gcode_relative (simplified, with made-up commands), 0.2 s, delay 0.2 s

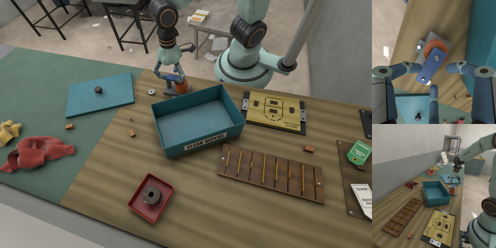R 323 -161 101, 2 0 -100, 96 29 2, 52, tips 0 -34 136, 30 17 135, -29 17 135. Base. Camera 747 232 619, -42 -35 -84, -56 83 -6

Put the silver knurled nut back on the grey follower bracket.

G91 G1 X16.9 Y-26.5 Z-0.3 A0.0 B0.0 C-6.6 S42.4
